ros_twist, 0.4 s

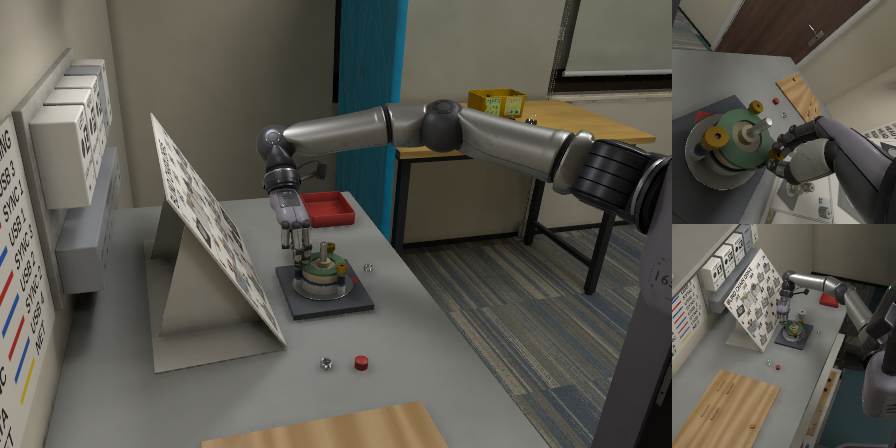R 443 -465 75, 4 12 -99, 28 95 13, 10, tips 13 29 104, 20 52 105, 5 51 105, -8 35 47. Base. Camera 872 263 546, -51 -74 -43, -83 56 4

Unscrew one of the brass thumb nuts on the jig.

twist: {linear: {x: 0.002, y: -0.001, z: 0.008}, angular: {x: 0.00, y: 0.00, z: 0.09}}
gripper: {position: 0.000}
thumb: {thumb_x: 0.000, thumb_y: 0.000, thumb_z: 0.000}
index: {index_x: 0.000, index_y: 0.000, index_z: 0.000}
middle: {middle_x: 0.000, middle_y: 0.000, middle_z: 0.000}
ring: {ring_x: 0.000, ring_y: 0.000, ring_z: 0.000}
cmd_vel: {linear: {x: 0.000, y: 0.000}, angular: {z: 0.000}}
